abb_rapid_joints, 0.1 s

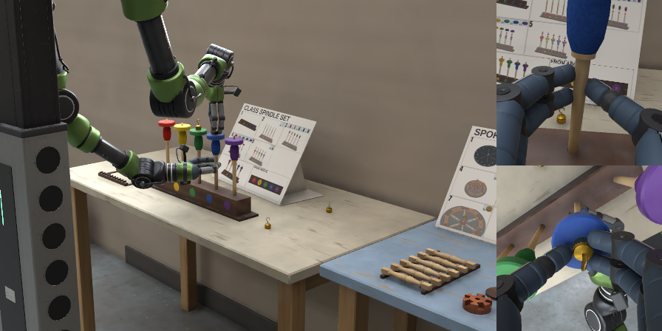R joints -25 23 84 20 -75 147, 586 54 262, -2 -3 -100, -52 -85 4, 13, tips 0 -15 144, 12 16 145, -12 15 146. L joints -16 0 53 138 -46 -58, 578 52 145, 100 -8 1, -8 -100 0, 6, tips 0 13 145, 12 -11 146, -12 -11 147. Torso joints 773. Base. Camera -946 -1530 740, 70 66 -26, 68 -73 0
T_ROB_R: MoveAbsJ [-25.2,23.1,83.8,20.3,-74.8,146.9], vmax, fine, tool0;
T_ROB_R: g_MoveTo 13.4;
T_ROB_R: Set_thumb [0.0,-15.0,144.1];
T_ROB_R: Set_index [11.5,15.8,145.5];
T_ROB_R: Set_middle [-11.5,15.2,145.6];
T_ROB_L: MoveAbsJ [-15.9,0.4,52.7,137.7,-45.8,-57.9], vmax, fine, tool0;
T_ROB_L: g_MoveTo 6.4;
T_ROB_L: Set_thumb [0.0,12.7,144.6];
T_ROB_L: Set_index [11.5,-10.8,146.1];
T_ROB_L: Set_middle [-11.5,-10.8,146.5];
Set_torso [772.7];
Set_base [0.0,0.0,0.0];

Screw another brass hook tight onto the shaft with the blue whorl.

T_ROB_R: MoveAbsJ [-22.8,27.8,76.4,35.4,-89.6,114.3], vmax, fine, tool0;
T_ROB_R: g_MoveTo 14.7;
T_ROB_R: Set_thumb [0.0,-16.0,144.0];
T_ROB_R: Set_index [11.5,15.8,146.5];
T_ROB_R: Set_middle [-11.5,15.8,145.6];
T_ROB_L: MoveAbsJ [-8.4,2.1,50.7,120.5,-56.5,-46.9], vmax, fine, tool0;
T_ROB_L: g_MoveTo 0.0;
T_ROB_L: Set_thumb [0.0,1.2,139.9];
T_ROB_L: Set_index [11.5,0.1,141.4];
T_ROB_L: Set_middle [-11.5,-0.4,142.3];
Set_base [-0.1,0.0,0.0];
